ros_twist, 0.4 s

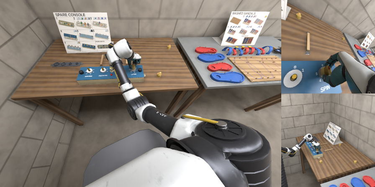R 617 -230 86, 1 0 -100, 58 -81 0, 26, tips 15 26 124, 24 66 125, 6 67 125, -10 43 56, -22 41 51. Base. Head -25 52. Camera 99 -34 554, 49 -26 -83, -42 -91 3

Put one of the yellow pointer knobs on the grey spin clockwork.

twist: {linear: {x: -0.003, y: 0.002, z: 0.005}, angular: {x: 0.00, y: 0.00, z: 0.00}}
gripper: {position: 0.021}
thumb: {thumb_x: -0.008, thumb_y: -0.075, thumb_z: 0.025}
index: {index_x: 0.005, index_y: 0.035, index_z: 0.010}
middle: {middle_x: 0.002, middle_y: 0.033, middle_z: 0.010}
ring: {ring_x: 0.000, ring_y: 0.000, ring_z: 0.000}
little: {little_x: 0.000, little_y: 0.000, little_z: 0.000}
cmd_vel: {linear: {x: 0.000, y: 0.000}, angular: {z: 0.000}}
head: {pan: 0.00, tilt: 0.00}
